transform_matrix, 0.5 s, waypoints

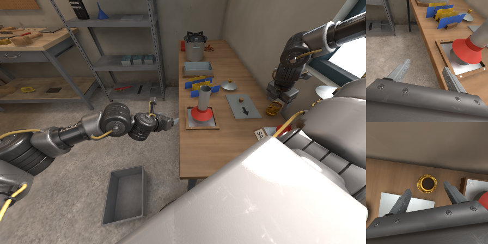R 268 -697 88, -6 -41 -91, -99 15 0, 82. L 498 -192 56, 46 -66 -59, -82 -57 0, 83. Base. Camera 116 -41 504, 55 -34 -77, -53 -85 0
right matrix: -0.140 -0.988 -0.061 0.268 -0.898 0.153 -0.413 -0.697 0.417 -0.003 -0.909 0.088; gripper: 0.082
left matrix: 0.339 -0.819 0.462 0.498 -0.488 -0.573 -0.658 -0.192 0.804 -0.003 -0.595 0.056; gripper: 0.083
base: 0.000 0.000 0.000

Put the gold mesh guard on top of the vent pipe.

right matrix: -0.138 -0.989 -0.059 0.267 -0.898 0.150 -0.415 -0.707 0.419 -0.004 -0.908 0.065
left matrix: 0.339 -0.820 0.462 0.498 -0.488 -0.573 -0.658 -0.192 0.804 -0.003 -0.594 0.056
